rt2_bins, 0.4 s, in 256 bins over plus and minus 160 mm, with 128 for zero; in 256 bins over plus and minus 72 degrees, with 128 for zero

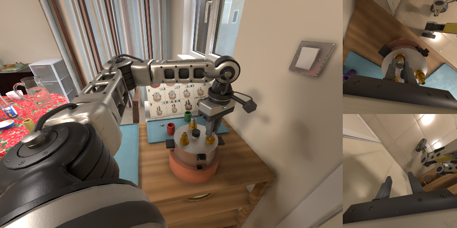R 210 -431 194, 0 0 -100, -66 75 0, 44. L 413 290 188, 0 1 -100, -100 3 0, 20. Base. Head 55 33. Camera 91 73 490, 48 69 -54, 82 -57 0

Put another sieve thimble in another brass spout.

0 128 128 128 128 128 128 153 128 128 128 128 128 128 167 128 128 128 128 128
